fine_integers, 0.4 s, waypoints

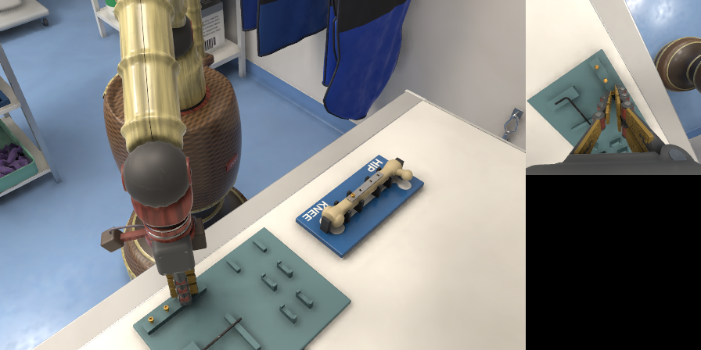R 452 -539 43, 0 -1 -100, -68 73 -1, 7. Base. Camera 757 -825 730, -34 61 -72, 88 48 0
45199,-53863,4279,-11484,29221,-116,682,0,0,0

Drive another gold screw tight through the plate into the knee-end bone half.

45268,-53681,5686,-11273,29207,-97,40,-17,-10,-2
